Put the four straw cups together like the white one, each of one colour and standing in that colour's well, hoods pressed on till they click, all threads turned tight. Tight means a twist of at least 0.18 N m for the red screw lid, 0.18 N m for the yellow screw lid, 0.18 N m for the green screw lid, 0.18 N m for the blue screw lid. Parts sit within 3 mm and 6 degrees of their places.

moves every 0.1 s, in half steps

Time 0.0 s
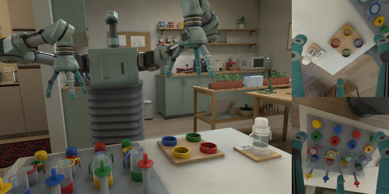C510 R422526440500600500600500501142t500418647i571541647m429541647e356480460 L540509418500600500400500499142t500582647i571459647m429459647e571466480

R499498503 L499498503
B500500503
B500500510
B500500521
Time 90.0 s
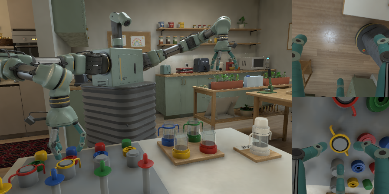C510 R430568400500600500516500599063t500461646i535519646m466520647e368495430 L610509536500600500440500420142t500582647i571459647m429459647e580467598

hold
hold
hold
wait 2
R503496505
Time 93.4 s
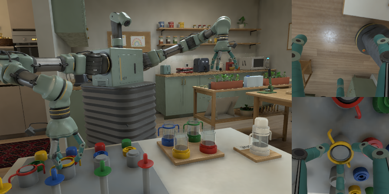C510 R430575399500600500516500599053t500466646i530517646m470517646e369496429 L610509536500600500440500420142t500582647i571459647m429459647e580467598

R539416514499508498500
R569412522498512497500
R592416527496516498500
R611428532495518496500
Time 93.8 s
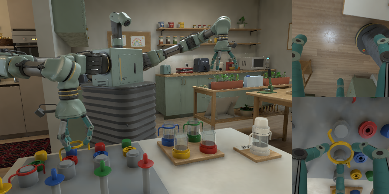C510 R440560402502600498522501598053t500466646i530517646m470517646e373496426 L610509536500600500440500420142t500582647i571459647m429459647e580467598

R618438535495518496500
R622448538495518496500
R624454538495518496500i486493495e616504437
R627462539495518496500e626498442 Le501498495
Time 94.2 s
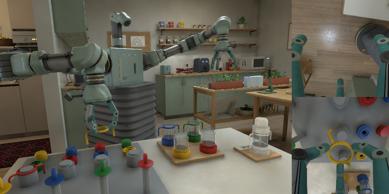C510 R462551408503600495533504594053t500466646i530517646m470517646e390497415 L611509536500600500440500420142t500582647i571459647m429459647e580467598

R627466539495518496500
R629474538495518496500
R629478538495518496500
R632484539495518496500i487493496m515494495
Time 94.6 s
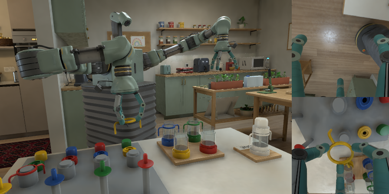C510 R485546414505600492544506590053t500466646i530517646m470517646e413496407 L611509536500600500440500420142t500582647i571459647m429459647e580467598

R630488540495518496500
R630496540494518497500
R630504540494518497500
R627516539494518497500
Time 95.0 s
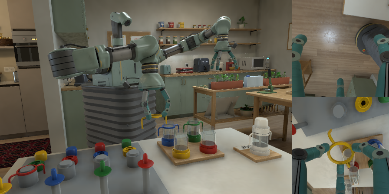C510 R508545421505599488553508584053t500466646i530518646m470517646e439497406 L611509536500600500440500420142t500582647i571459647m429459647e580467598

R621528536494518497500
R599542530495516496500
R576552523496514498500
R545550513
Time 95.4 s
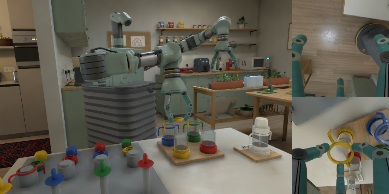C510 R528552427505599484562510578053t500466646i530518646m470517646e459501411 L611509536500600500440500420142t500582647i571459647m429459647e580467598

R523544507
R506526503499500498500
hold
hold
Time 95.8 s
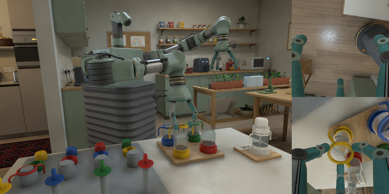C510 R531558428504599484563510577053t500466646i530518646m470517646e462505412 L611509536500600500440500420142t500582647i571459647m429459647e580467598

hold
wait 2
R495498499
R494498497
hold
